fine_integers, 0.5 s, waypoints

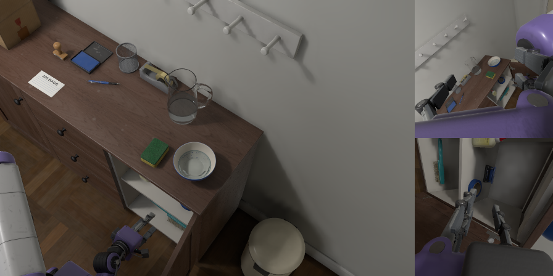R 488 -81 219, 85 7 -51, 52 -4 85, 45. L 315 191 844, 75 -58 -33, -66 -71 -25, 128. Camera 162 -506 1733, 43 26 -86, 58 -81 4
48773,-8147,21881,16159,16187,9849,4529,31543,19104,84400,21371,-10717,16682,12800

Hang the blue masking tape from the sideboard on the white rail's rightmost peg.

48880,-8182,18027,16074,16141,9879,4528,32876,19155,79815,21614,-10624,16192,12800
